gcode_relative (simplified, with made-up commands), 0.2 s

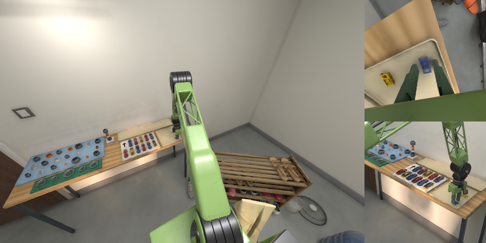R 859 -211 15, 0 0 -100, -98 17 0, 33. Base. Camera 17 156 931, 71 -36 -61, -45 -89 0

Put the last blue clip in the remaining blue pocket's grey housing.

G91 G1 X0.6 Y0.9 Z-3.4 A-0.5 B0.2 C0.5 S15.2
